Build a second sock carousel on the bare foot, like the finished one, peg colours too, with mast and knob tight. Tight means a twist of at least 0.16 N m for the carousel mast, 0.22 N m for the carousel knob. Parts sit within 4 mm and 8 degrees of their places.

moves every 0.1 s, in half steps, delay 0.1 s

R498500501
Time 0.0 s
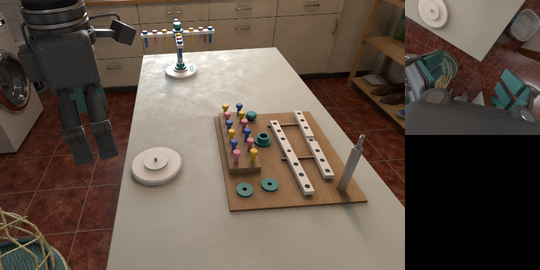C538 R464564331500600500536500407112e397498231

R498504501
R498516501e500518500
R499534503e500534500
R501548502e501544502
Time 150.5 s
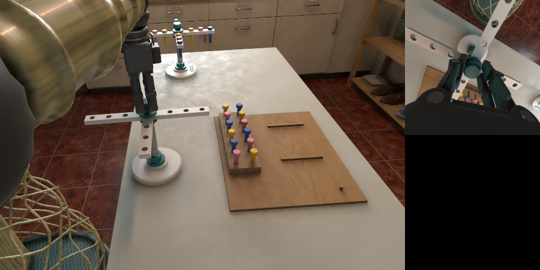C538 R466591396500600500490500600034e467520277

R502500499500604500500e486464504
R502500499499606498500e487466505
R502500499500604500500
R501500497500602500500e482460506
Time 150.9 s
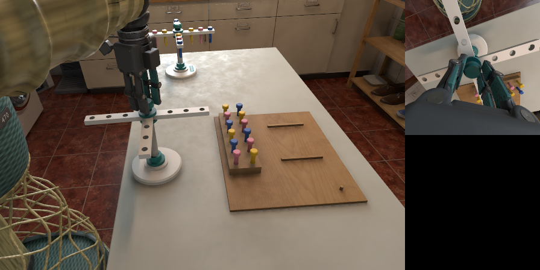C538 R467591396500600500556500583034e465515278

R501500497499604498500e483462507
R501500497499604498500
R501498497499604498500e478456510
R498498497500606500500
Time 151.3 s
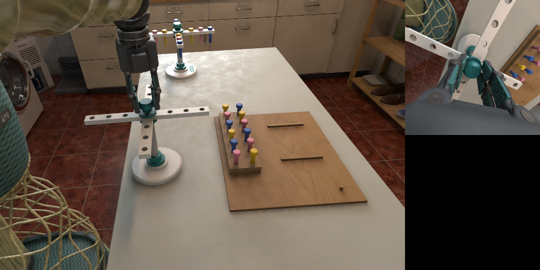C538 R467591397500600500600500509034e460504280

R498498497500608500500e476452514
R498498497498608501500e476452519
R499500498498610501500e473450521
R496498498498610501500e469448523
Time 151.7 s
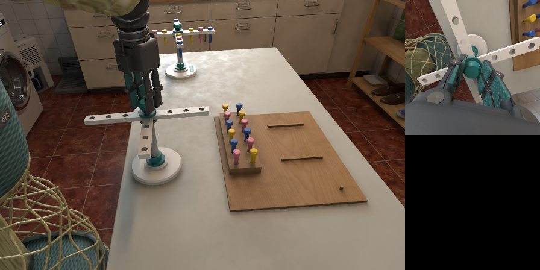C538 R467591396500600500574500433034e454493283

R496498498500608500500e468448525
R496498498500608500500
R497498499500608500500e463444531
R496498500500608500500
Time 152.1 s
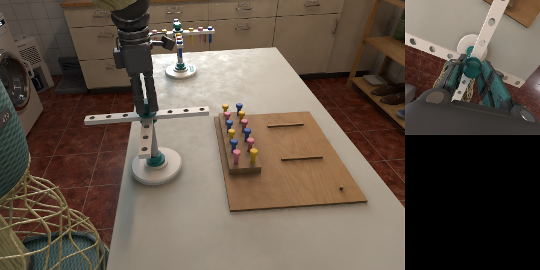C538 R467591396500600500512500401034e449484288

R497498499501608502500e458442539
R496498500500608500500e456444544
R496498500500602500500
R497498502500590500500e455450547
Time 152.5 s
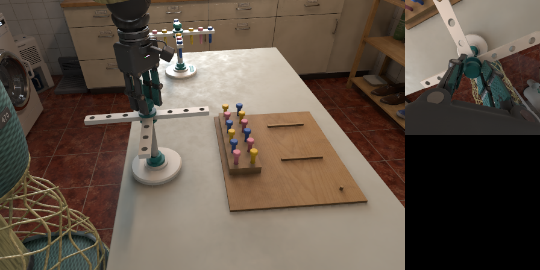C538 R467591396500600500428500431034e437469299

R498498501500566500500
R498498501500532500500
hold
hold
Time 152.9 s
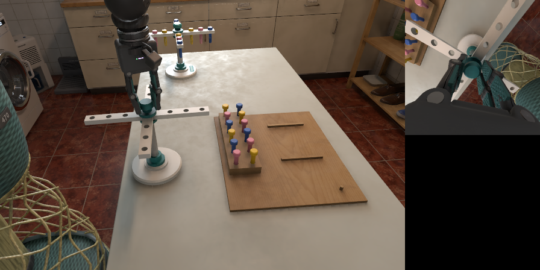C538 R467591396500600500407500464034e433464304

R498498501500500500511
hold
hold
hold
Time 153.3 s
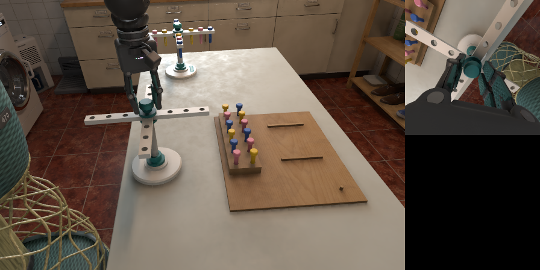C538 R467591396500600500407500464045e432464304

R500500500500496500500
R498500501500472500500e517518481
R498500501500444500500
R502502499500420500500e540546458
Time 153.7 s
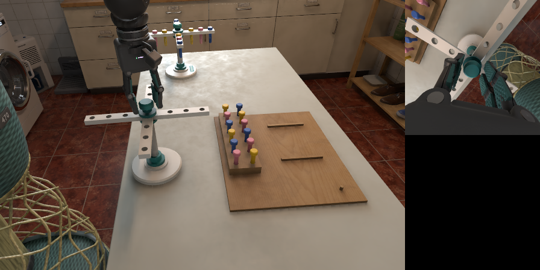C538 R466591396500600500413500450045e436467300

R502500499500406500500e547556454
R500500500500400500500e546558455
R498500501498400501500e542556461
R498500501498400501500
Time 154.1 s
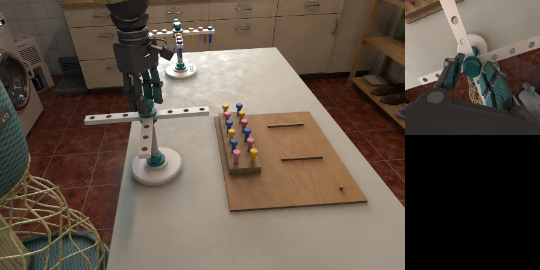C538 R467591396500600500467500406045e445480291

R501500502500398500500e537554469
R500500500500398500500
R500502500500400500500e532552475
R498500501500398500500
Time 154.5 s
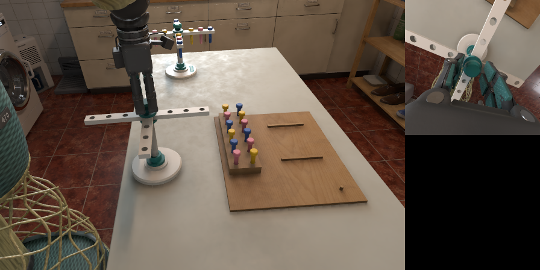C538 R467591396500600500533500406045e451488286

R500500500500398500500e528550481
R500500500500398500500e528550484
R500502500500400500500e524546486
R498502501500400500500e522544490
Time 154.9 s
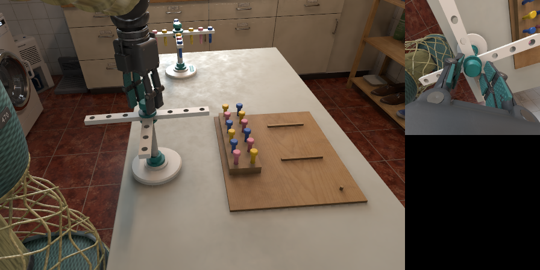C538 R467591396500600500594500465045e458501280

R499500503499398498500e522542490
R500500500499398498500
R500500500498400501500e518540492
R498500501498398501500
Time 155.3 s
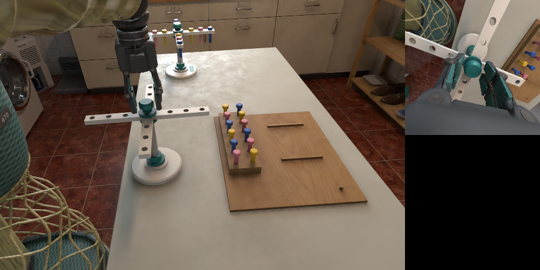C538 R467591396500600500595500531045e461508279

R501502502500398500500e517540493
R500500500500398500500
R500500500500400500500e515538494
R498500501500398500500
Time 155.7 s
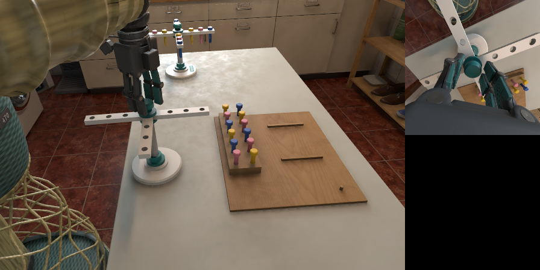C538 R467591396500600500537500593045e466518277

R498502501500398500500e514536496
R498500501500398500500e513536495
R500500500500398500500e512534500
R500500500499398498500e512532500
